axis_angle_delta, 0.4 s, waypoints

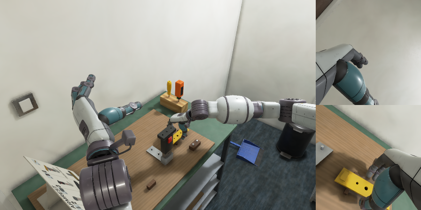R 709 -425 50, 0 0 -100, 96 -27 0, 58, tips 21 19 153, 29 98 155, 6 98 155. L 701 66 635, 14 -98 -11, -93 -9 -35, 119, tips 21 13 152, 30 -130 154, 6 -130 154. Camera 367 444 968, 37 -70 -61, -89 -45 -3

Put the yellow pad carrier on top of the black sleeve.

right position: 0.0 0.0 -1.2; rotation: -0.04 -0.99 0.11 0.3; gripper: 5.4; thumb: 0.0 0.2 0.0; index: 0.0 -0.3 0.0; middle: 0.0 -0.3 0.0
left position: 0.0 0.0 0.0
